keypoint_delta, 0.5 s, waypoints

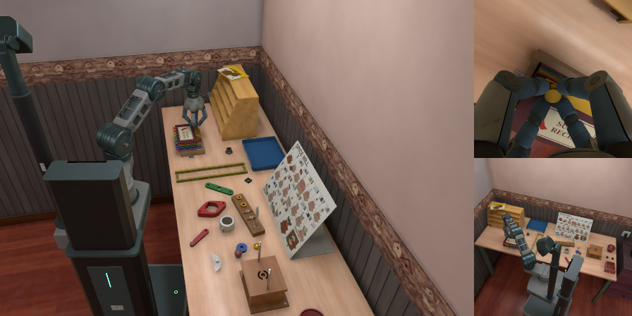R -206 1084 1707, 0 100 0, -4 0 -100, 20, tips 0 -20 157, 20 0 157, 0 19 157, -19 0 157. Base. Camera 1184, 1 61 79, 100 -1 0

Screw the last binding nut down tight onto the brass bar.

R500500500509500516491500485t500493500i508500500m500509500r491500500 B500500500
